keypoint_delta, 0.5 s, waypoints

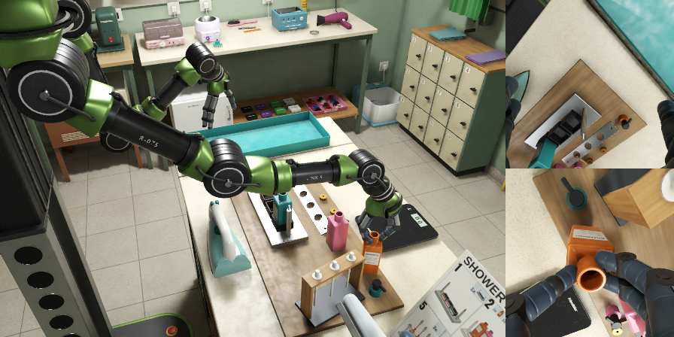R 302 843 821, -7 100 -2, -100 -7 0, 15, tips 0 -18 144, 12 13 146, -12 15 146. L -131 712 1282, 0 100 0, 56 0 83, 126, tips 0 75 145, 12 -74 147, -12 -74 147. Base. Camera 1006, -2 59 81, 100 3 0

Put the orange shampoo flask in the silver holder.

R474384529485499499514501503t500527486i500476488m500478490 L500500500 B500500500
